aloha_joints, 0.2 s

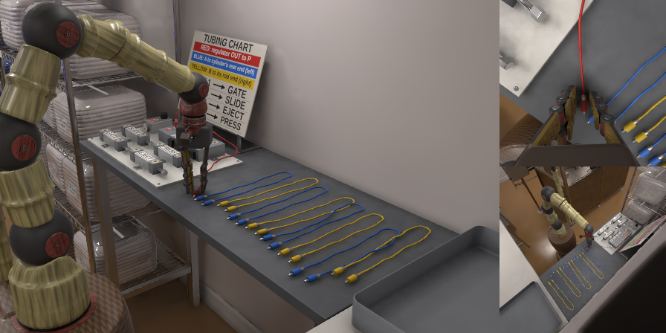R joints -15 -8 30 100 0 58 -32, 480 121 26, 0 0 -100, 72 -69 0, 24. Torso joints 42. Camera -170 -1027 635, 54 75 -39, 81 -59 0
[-0.259, -0.143, 0.520, 1.746, 0.005, 1.017, -0.552, 0.18, 0.042]

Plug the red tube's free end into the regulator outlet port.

[-0.256, -0.145, 0.526, 1.754, 0.004, 1.006, -0.555, 0.18, 0.042]
